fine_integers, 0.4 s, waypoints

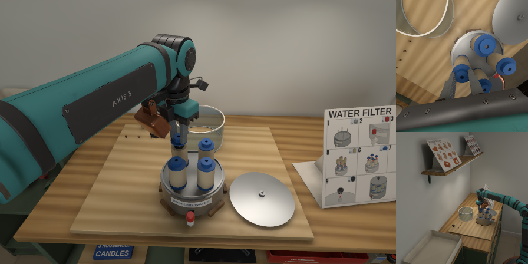R 524 -380 205, 0 0 -100, -78 -62 0, 28. Camera 65 -326 573, 77 -19 -61, -23 -97 1
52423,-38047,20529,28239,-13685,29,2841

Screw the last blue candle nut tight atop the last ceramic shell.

52472,-38142,19991,28305,-13636,-4,1853
